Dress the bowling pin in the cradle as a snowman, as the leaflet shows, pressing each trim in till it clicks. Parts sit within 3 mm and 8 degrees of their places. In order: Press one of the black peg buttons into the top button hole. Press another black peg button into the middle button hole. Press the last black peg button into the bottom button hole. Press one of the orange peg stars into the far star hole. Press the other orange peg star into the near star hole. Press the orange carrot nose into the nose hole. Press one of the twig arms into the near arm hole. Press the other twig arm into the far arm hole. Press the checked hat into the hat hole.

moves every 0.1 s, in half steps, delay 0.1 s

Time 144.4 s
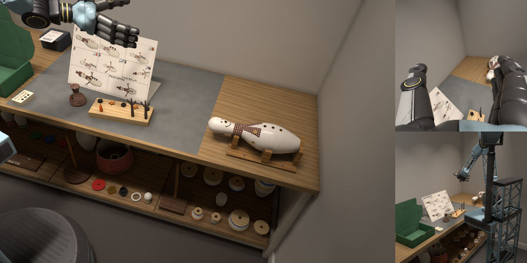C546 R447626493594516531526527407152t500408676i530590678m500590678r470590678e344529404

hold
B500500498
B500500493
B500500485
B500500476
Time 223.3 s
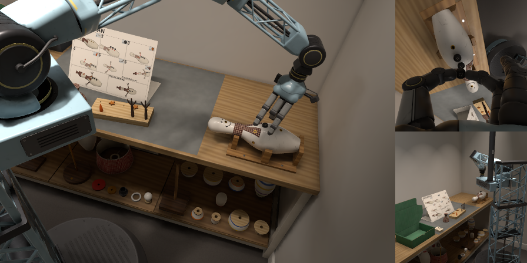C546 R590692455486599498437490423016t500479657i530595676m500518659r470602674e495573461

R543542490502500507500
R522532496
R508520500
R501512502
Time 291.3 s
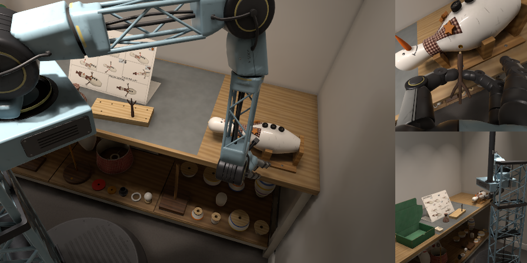C546 R562725434535558574575530441005t500483657i530594676m500511659r470599675e525574411

hold
R506500508498500501500
R512500514
R513498519
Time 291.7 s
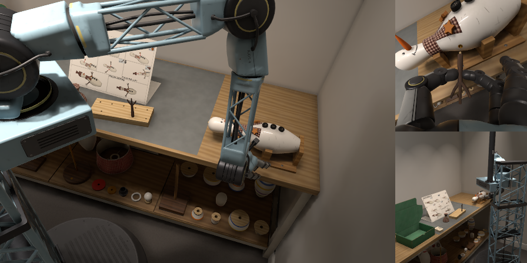C546 R562726434535558574575530441005t500483657i530594676m500511659r470599675e525574411

R510498514
R509498511
R505500510
R502500507
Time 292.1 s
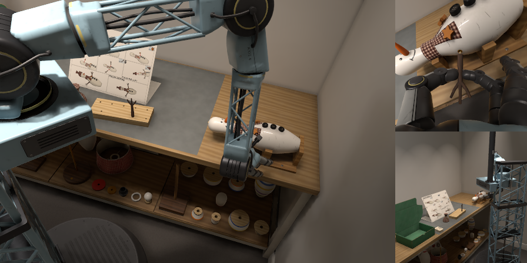C546 R565725437534559573575530441005t500483657i530594676m500511659r470599675e525573412

hold
hold
R500500500
hold
R503500503
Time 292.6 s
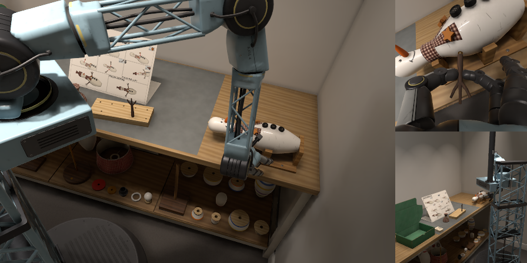C546 R565725438534559573575530441005t500483657i530594676m500511659r470599675e525573413

R506500508
R507500511
R508500509
hold
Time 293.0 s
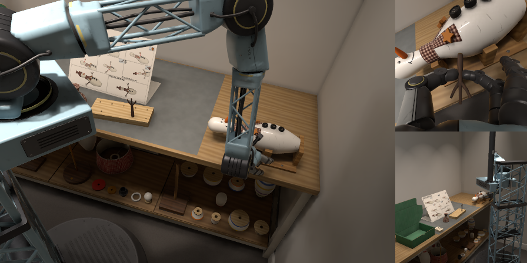C546 R566726439534559573575530441005t500483657i530594676m500511659r470599675e525573413

hold
R502500501
R497498497
R494500492
R493500489
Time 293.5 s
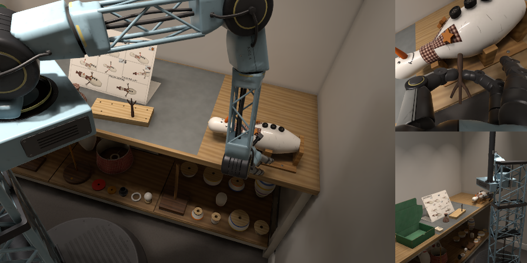C546 R566726439535559573575530441005t500483657i530594676m500511659r470599675e525573413

Rm500479486
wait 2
R495500494t500506497m500489493
R498500499t500500499m500499500
R500500500t500499500m500501500
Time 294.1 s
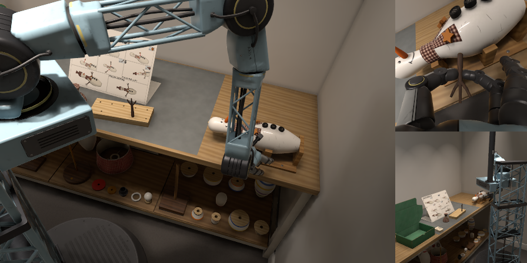C546 R566726439534559573575530441005t500483658i530594676m500511660r470599675e525573413

R502500501
Rt500499500m500500499
R500498500m500501499
Rt500495500i500502499m500505500r500502499
Rt500491501i500515492m500511500r500513492
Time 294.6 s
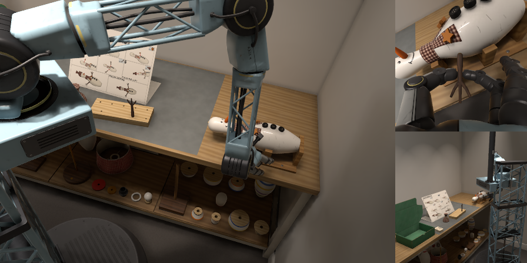C546 R566725439534559573575530441009t500481658i530594676m500513660r470599675e525573413

Rt500488499i500520489m500513500r500515491
Rt500493500i500517490r500514490
Rt500497499i500515490m500505500r500512491
Ri500512491m500501500r500510492
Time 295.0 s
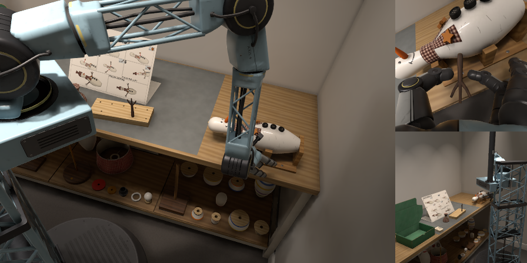C546 R566725439535559573575530441028t500472658i530609668m500524660r470612668e525573413

R497494495t500501500r500511490
R494482486i500505496r500508493e498484501
R487468473
R481458465i500501499
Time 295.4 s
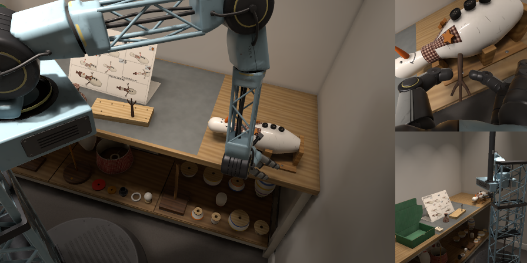C546 R565724438535559573575530441032t500471658i530623658m500526660r470623658e525571413

R465456472502506501500
R436462489502514501500
R410472512503518503500i500503498e488470519
R398484527503516503500e486486533
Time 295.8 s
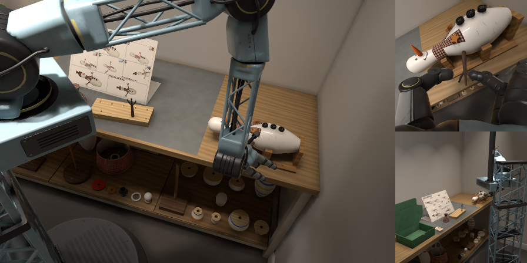C546 R558715433538558572572530437031t500472658i530622659m500526660r470625657e523563411

R395492537502514501500i500502498e486496540
R394496539500512500500i500501499e485504541
R393496540499508502500e483506547
R393500542498506501500e482510553
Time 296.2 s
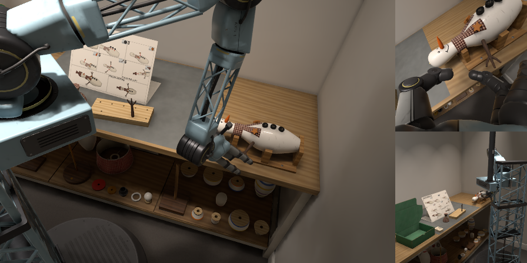C546 R536712439545558568564532430031t500472658i530625657m500526660r470625657e520560419

R395500543496502499500e478518558
R396502545494500498500e475520561
R396502545494500498500e472522563
R396502545494498498500e467526567
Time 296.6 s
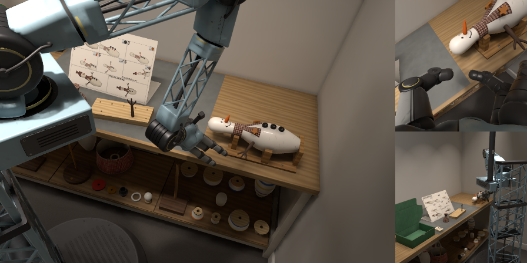C546 R514712448547560564562529427031t500472658i530625657m500526660r470625657e515563431

R397504544495496496500e463534572
R398504546493494496500e459532571
R400506547494494494500e457534573
R400506547494492494500e448540574
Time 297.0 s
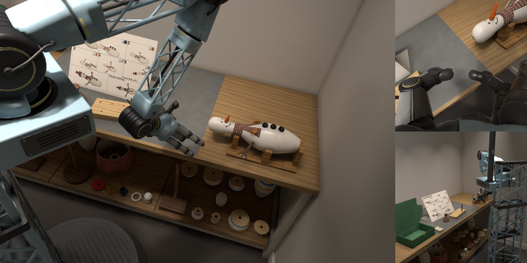C546 R493713457547562562565524427031t500472658i530625657m500526660r470625657e508569446

R399506549494490492500e443538577
R397506548495490490500e442542574
R399508549495490488500e433548574
R401510549495490488500e427544574
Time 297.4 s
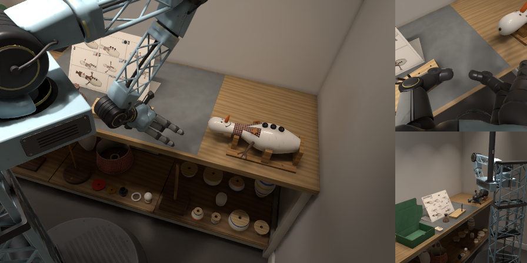C546 R472714467547563562570516431031t500472658i530625657m500526660r470625657e496577461

R403514552494492486500e422548570
R404516554495494484500e417552566
R418520548496494484500e422552558
R441520541500496485500e434544545
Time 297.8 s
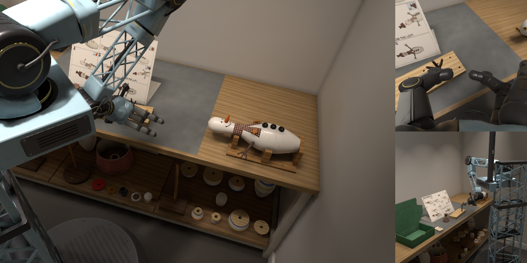C546 R451717478550560562575506435031t500472658i530625657m500526660r470625657e480587476

R466518529501500490500
R484512518
R497508510502500499500
R501506504
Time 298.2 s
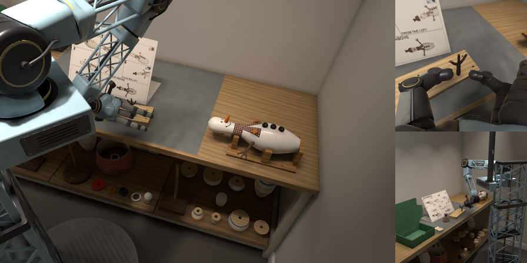C546 R442720485554557563576499435031t500472658i530625657m500526660r470625657e470594482

R501504502
hold
R500500500
hold
hold
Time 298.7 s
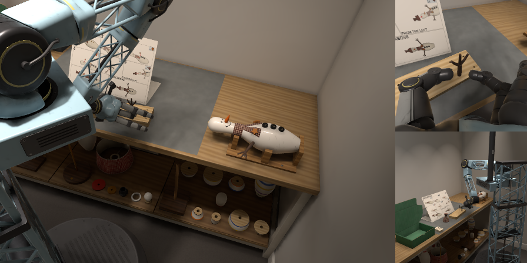C546 R443721486553556564577500436031t500472658i530625657m500526660r470625657e469595483

R503504505
R509510513
R512516516
R514516517
R514516517
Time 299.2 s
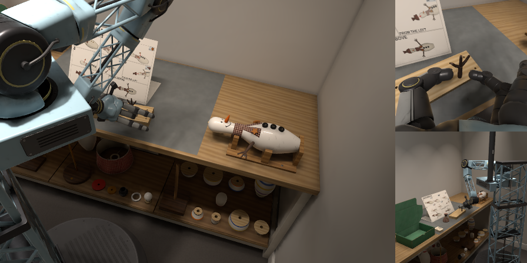C546 R444723488553556564577500436031t500472658i530625657m500526660r470625657e470595482

R512512516
R509508511
hold
hold
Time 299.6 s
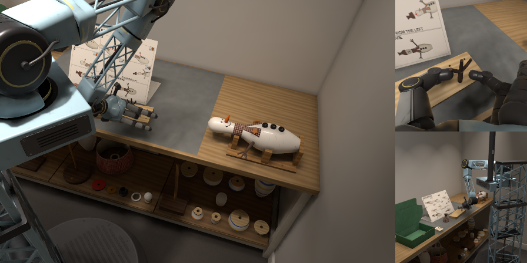C546 R446726491553556564577500436031t500472658i530625657m500526660r470625657e470595482

hold
Rt500504500m500496500
Rt500505500m500495500
Rm500495500
Rt500504500m500495500
